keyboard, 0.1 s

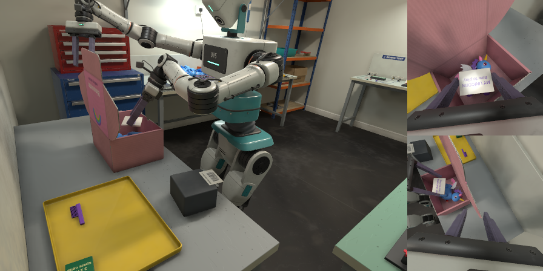R -495 183 1045, 1 93 -37, -100 0 -4, 50. L -266 362 914, -54 83 -11, -15 4 99, 99. Base. Camera 519, 3 42 91, 100 -6 0

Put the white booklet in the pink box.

L> f1 x3
